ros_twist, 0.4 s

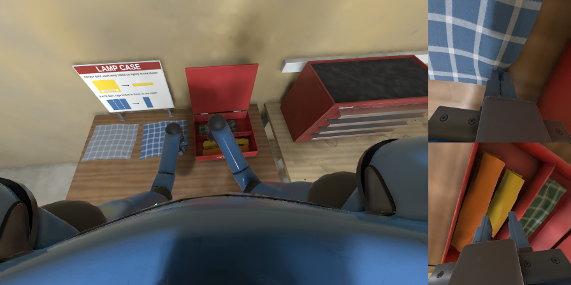R 467 -53 127, 17 0 -99, 81 57 14, 30. L 486 153 14, 0 0 -100, 0 -100 0, 6. Base. Head -6 63. Camera 93 -7 834, 45 -5 -89, -10 -99 0

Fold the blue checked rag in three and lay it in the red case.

right_twist: {linear: {x: 0.000, y: 0.000, z: 0.000}, angular: {x: 0.00, y: 0.00, z: 0.00}}
right_gripper: {position: 0.030}
left_twist: {linear: {x: -0.004, y: 0.002, z: 0.007}, angular: {x: 0.00, y: -0.01, z: -0.01}}
left_gripper: {position: 0.001}
cmd_vel: {linear: {x: 0.000, y: 0.000}, angular: {z: 0.000}}
head: {pan: 0.00, tilt: 0.00}
